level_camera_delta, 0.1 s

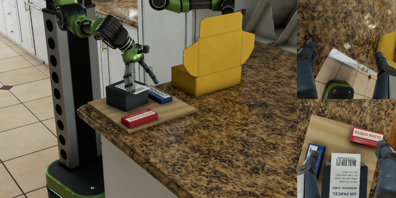R -33 613 1542, 32 88 -35, -60 -10 -79, 126, tips 0 -75 146, 12 74 147, -12 74 147. L 416 624 2129, 30 74 -60, -52 -40 -75, 126, tips 0 75 145, 12 -74 147, -12 -74 147. Base. Camera 1651, -1 40 92, 100 2 0

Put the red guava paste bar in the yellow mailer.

R487514442510526498500 L500500500500500500500
